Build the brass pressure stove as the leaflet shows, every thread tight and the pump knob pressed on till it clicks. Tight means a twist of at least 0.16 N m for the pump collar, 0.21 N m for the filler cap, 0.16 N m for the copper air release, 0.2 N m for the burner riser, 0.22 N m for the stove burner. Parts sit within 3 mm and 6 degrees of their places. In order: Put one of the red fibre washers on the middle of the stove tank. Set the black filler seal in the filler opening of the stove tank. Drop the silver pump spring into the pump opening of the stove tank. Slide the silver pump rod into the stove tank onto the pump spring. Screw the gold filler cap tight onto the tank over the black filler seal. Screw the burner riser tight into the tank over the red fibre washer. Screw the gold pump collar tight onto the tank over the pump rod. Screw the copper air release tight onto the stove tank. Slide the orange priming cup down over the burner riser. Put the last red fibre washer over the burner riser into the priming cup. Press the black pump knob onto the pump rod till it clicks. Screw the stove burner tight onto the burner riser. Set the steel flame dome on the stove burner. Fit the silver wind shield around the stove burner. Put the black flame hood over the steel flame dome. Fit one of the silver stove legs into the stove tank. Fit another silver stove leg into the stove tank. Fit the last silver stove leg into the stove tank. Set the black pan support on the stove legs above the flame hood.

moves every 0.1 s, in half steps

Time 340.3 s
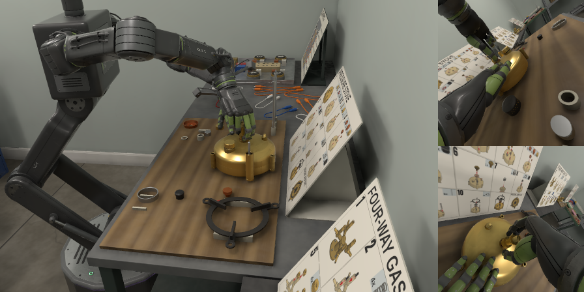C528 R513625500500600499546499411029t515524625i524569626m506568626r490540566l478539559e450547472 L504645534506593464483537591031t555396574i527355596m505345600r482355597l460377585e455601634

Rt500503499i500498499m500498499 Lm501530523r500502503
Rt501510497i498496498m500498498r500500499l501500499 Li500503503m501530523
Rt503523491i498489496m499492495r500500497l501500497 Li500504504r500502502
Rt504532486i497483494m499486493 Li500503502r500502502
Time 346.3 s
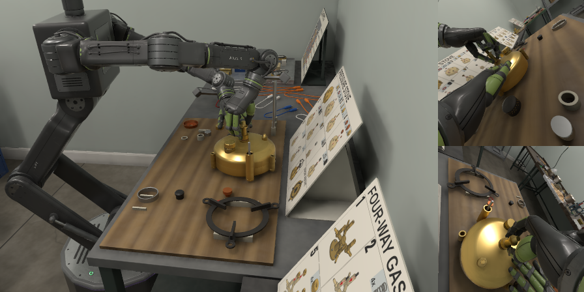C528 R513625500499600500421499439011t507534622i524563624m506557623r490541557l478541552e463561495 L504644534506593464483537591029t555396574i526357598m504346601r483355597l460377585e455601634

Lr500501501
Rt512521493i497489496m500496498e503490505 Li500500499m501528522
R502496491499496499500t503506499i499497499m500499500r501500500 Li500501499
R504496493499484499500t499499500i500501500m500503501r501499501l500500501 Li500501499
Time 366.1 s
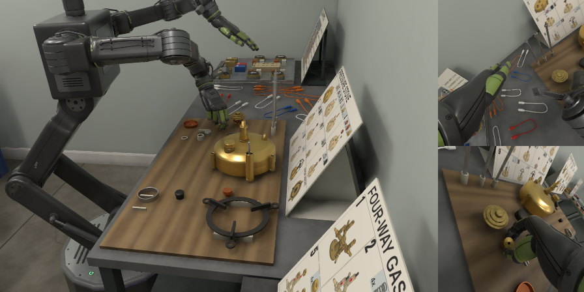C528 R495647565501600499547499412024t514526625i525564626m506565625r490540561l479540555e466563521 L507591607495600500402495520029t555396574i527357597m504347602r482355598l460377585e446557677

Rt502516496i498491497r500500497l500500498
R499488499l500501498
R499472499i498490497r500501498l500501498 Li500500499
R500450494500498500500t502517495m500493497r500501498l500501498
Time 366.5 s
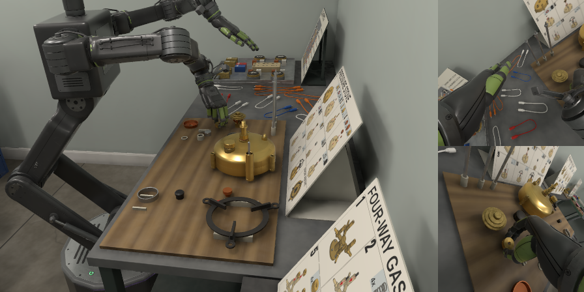C528 R495643565500600499548499412024t514526625i524564626m506565625r490541558l478541552e466562521 L507591607495600500402495520029t555396574i527357597m504347602r482355598l460377585e446557677

R501430487500496500500
R504414471500492500500r500501499l500501499
R507408456500484500500t503518495i498489497e489434440
R513412437500476500500t503519495r499501499e481430422 L495504488499502499500
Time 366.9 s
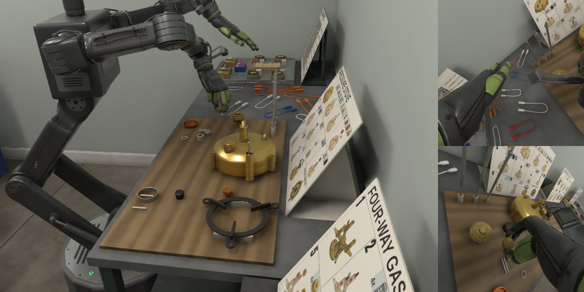C528 R496625558501600499556499417024t515526624i524564626m506565625r490542557l478542551e465550512 L507591607495600499402495520029t555396574i527357596m504347602r482355598l460377585e446557677

R515420423500470500500r499501499 L493514472497508497500i500500501
R518434411500468500500t502519495r500502499 L490520448497516495500
R519442404500466500500 L486522426494524492500
R518454401500464500500 L482522412492528491500e521516473
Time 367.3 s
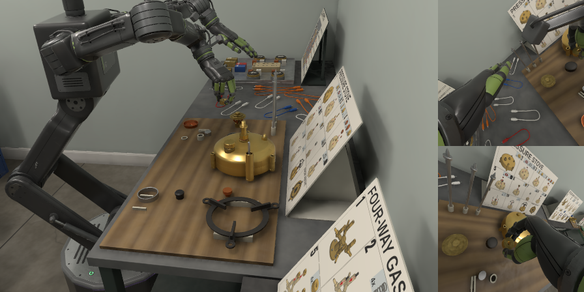C528 R500612539501600500574499433023t515526625i524564626m506565625r490543556l478542551e457540489 L505596594499600496406500533029t555396574i527357597m504347602r482355598l460377585e449560674

R520460400500462500500 L482520406492532488500e524516467
R523466400500462500500 L480520402492534488500e527522460
R521472401500462500500 L480522402491534489500e526524459
R521480401500462500500 L482524403489532488500i500500499
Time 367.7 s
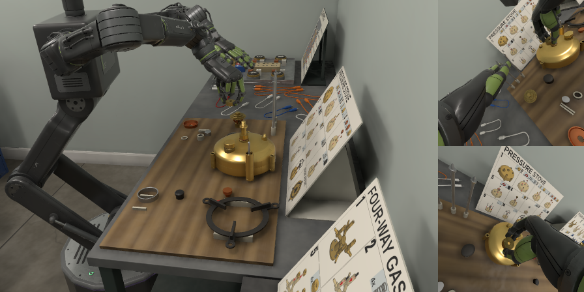C528 R505605517500600500590500457023t515526625i524564626m506565625r490544556l478542551e443539466 L501601573506599490417510555029t555396574i527357597m504347602r482355598l460377585e455564666

R521484401499462499500e429518426 L482524403489532488500
R520490403499462499500e433522437 L482528403489532488500
R520492403500462500500e436526446 L482534406491532489500
R519498404500462500500 L482540409491532489500
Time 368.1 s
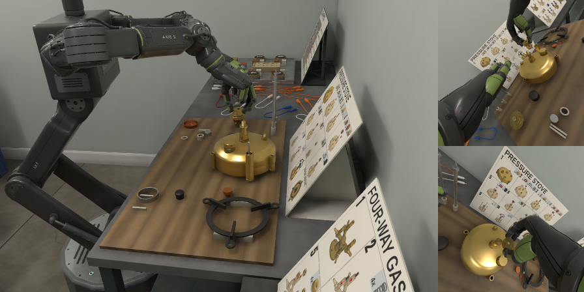C528 R510604495500600500599500483023t515526625i524564626m506565625r490544556l478542551e428544452 L498608551510598481434521572029t555396574i527357596m504347602r482355598l460377585e460570655

R520502405499462499500 L482546412491530489500
R519510410499464499500 L483556420491528489500
R515518417499466499500 L486568429491526489500
R511526437499474499500 L490578445494520492500e498550458
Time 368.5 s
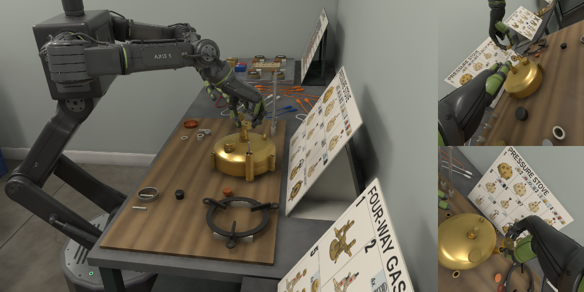C528 R514607476501600500600499509023t515526625i524564626m506565625r490544556l478542551e420550446 L495621534513596473452529583029t555396574i527357596m504347602r482355598l460377585e462580643

R506528463499484499500 L492584464494514495500e494548465
R502524486500492500500 L496576480e490544478
R499520499 L497562495499502499500
R497512503 L496544502
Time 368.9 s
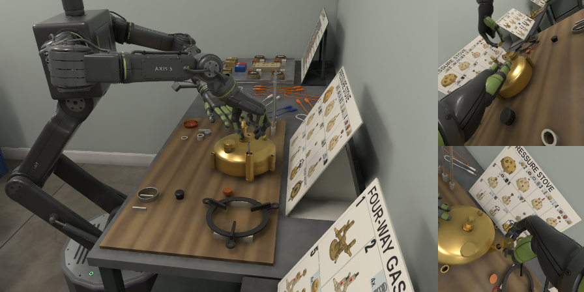C528 R515613473500600501599500514023t515526625i524564626m506565625r490544556l478542551e420553445 L495636529513595471457531585029t555396574i527357596m504347602r482355598l460377585e460589638

L496530502
L499524501
L497520503
L499518504
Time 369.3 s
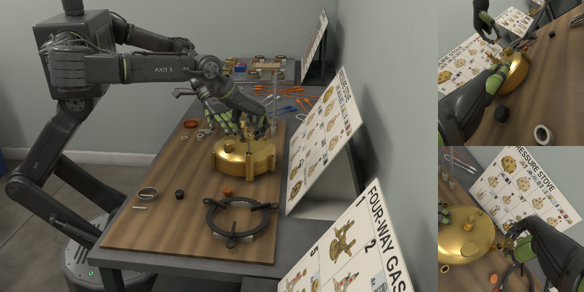C528 R515613473500600500599500514023t515526625i524564626m506565625r490544556l478542551e420553445 L494642529513595471457532585029t555396574i527357596m504347602r482355598l460377585e459593637

L499518504
L496518504
L496520504
L496524504i500499500
